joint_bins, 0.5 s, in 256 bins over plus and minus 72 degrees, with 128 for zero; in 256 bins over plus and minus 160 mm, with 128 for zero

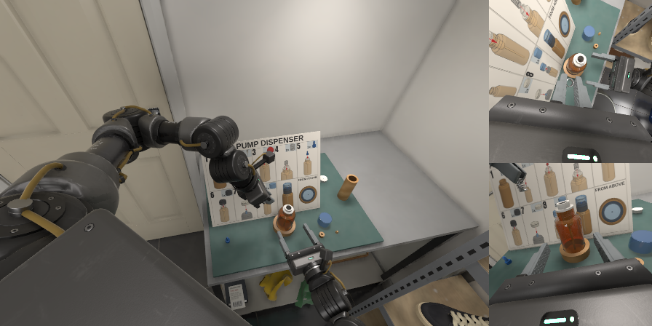R joints 28 17 -89 88 30 -9 -146, 476 88 81, 64 76 -13, 76 -65 0, 84. L joints 64 48 -73 131 -70 -36 -59, 473 189 201, 43 -34 -84, -62 -79 0, 15. Torso joints 842. Base. Head 33 46. Camera 118 44 739, 58 38 -72, 55 -84 0

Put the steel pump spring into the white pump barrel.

128 128 128 128 128 128 128 194 126 117 125 119 130 122 126 18 128 128 128 128 128 128
